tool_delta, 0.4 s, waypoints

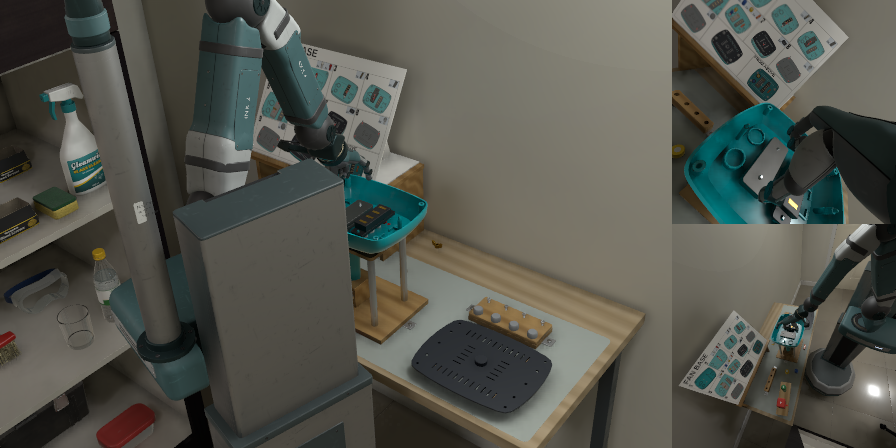R -50 892 1503, -5 100 3, 57 1 82, 73, tips 11 -2 124, 21 42 64, 4 131 119. Base. Camera 1194, -4 54 84, 100 7 0

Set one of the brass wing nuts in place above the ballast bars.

R500501500500500500482t503494500i499514551m501440495 B500500500
